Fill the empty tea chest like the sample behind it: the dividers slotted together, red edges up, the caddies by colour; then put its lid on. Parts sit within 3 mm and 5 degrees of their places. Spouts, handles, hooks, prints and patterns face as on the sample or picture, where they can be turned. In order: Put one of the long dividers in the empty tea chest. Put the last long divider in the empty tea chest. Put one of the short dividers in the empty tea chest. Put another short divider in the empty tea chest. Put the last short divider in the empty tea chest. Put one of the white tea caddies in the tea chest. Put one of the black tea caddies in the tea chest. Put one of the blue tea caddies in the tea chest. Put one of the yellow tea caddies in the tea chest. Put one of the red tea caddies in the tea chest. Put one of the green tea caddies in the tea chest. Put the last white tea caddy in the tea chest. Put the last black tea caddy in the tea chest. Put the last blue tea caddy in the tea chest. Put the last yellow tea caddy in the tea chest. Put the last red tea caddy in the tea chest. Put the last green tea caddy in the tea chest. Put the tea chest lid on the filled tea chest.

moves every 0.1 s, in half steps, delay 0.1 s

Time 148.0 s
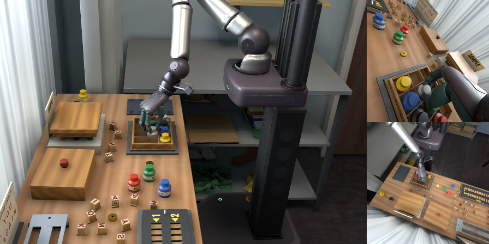C530 R483709599497600500421498439017t514529624i524561626m506563625r490543556l478541551e507593679

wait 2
Rt501513497i499493498m500494498
Rt500504499i500497499m500498499
Rt500499500i500501500m500501500
Rt500497500i500503500m500503500
Rt500496500i499505500m500505500
Rt500494500i500509500m500507500r500498504l500500503
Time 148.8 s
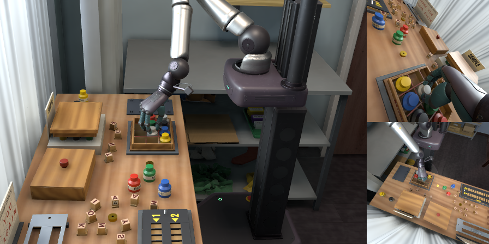C530 R483709599498600500421498439023t514526624i524563626m506565625r490543556l478541551e506593679

Rt501497500i500507500m500505500r500499504l500499503
Ri500503500r500498507l501498506
R503496501r500500504l500499503
R503480501t500501500r500500503l500500503
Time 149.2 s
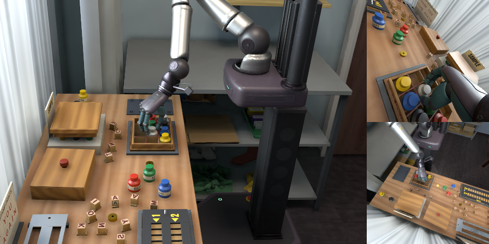C530 R483709599497600500421498439033t515523624i524571626m506571625r490541562l478540556e506593679

R499458503r500500502l500500502
R485426511500496500500r500500502
R465404522502494499500l501500502
R435404540502490499500r500499501
